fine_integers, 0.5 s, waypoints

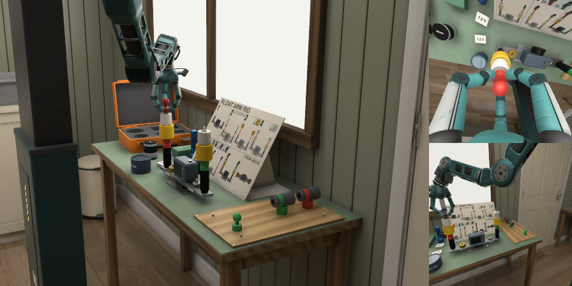R 387 413 251, -1 0 -100, -29 -96 0, 21, tips 0 -20 150, 16 9 150, -16 9 151. Base. Camera -346 -1297 635, 46 85 -27, 88 -48 0
38670,41337,25120,31031,-4642,-89,2128,0,-1971,15023,1604,926,15046,-1609,929,15070,0,0,0

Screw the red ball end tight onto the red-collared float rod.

38658,41359,25231,30719,-6391,-105,2313,0,-2077,15024,1709,929,15050,-1723,937,15078,8,0,-5
